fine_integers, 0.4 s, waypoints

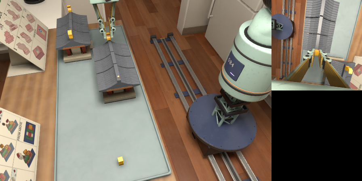R 756 -188 213, 0 0 -100, 100 0 0, 17. Camera 820 652 771, -15 -63 -76, -97 23 0
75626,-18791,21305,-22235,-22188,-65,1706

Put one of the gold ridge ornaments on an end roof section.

75589,-18819,20525,-22240,-22194,-69,968
